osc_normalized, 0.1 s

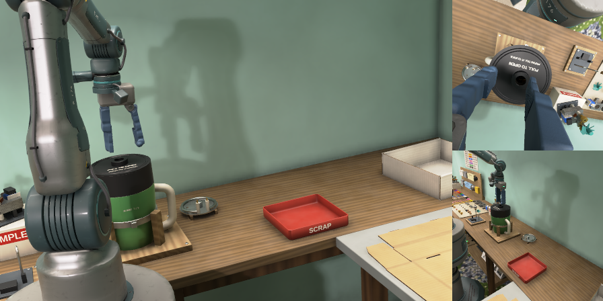R 429 59 276, -5 6 -100, -45 89 8, 55. Camera -866 -457 681, 93 17 -31, 15 -98 -10

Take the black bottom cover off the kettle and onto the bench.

[0.004, 0.013, -0.029, 0.000, 0.000, 0.000, -0.22]
